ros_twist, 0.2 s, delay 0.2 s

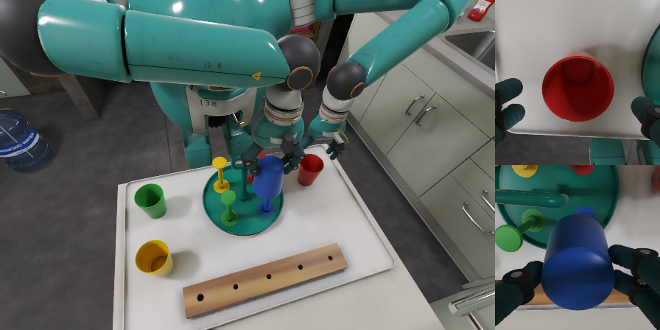R 412 39 218, 0 -1 -100, 0 100 -1, 49, tips 0 -34 145, 12 32 147, -12 32 147. L 342 205 121, 1 0 -100, -1 -100 0, 88, tips 0 53 146, 12 -52 147, -12 -52 147. Base. Camera 683 -111 628, -57 20 -80, 28 96 4

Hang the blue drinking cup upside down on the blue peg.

right_twist: {linear: {x: -0.004, y: 0.012, z: -0.156}, angular: {x: 0.02, y: -0.01, z: 0.00}}
right_gripper: {position: 0.034}
right_thumb: {thumb_x: 0.000, thumb_y: 0.000, thumb_z: 0.000}
right_index: {index_x: 0.000, index_y: 0.000, index_z: 0.000}
right_middle: {middle_x: 0.000, middle_y: 0.000, middle_z: 0.000}
left_twist: {linear: {x: 0.000, y: 0.000, z: 0.000}, angular: {x: 0.00, y: 0.00, z: 0.00}}
left_gripper: {position: 0.089}
left_thumb: {thumb_x: 0.000, thumb_y: 0.000, thumb_z: 0.000}
left_index: {index_x: 0.000, index_y: 0.000, index_z: 0.000}
left_middle: {middle_x: 0.000, middle_y: 0.000, middle_z: 0.000}
cmd_vel: {linear: {x: 0.000, y: 0.000}, angular: {z: 0.00}}
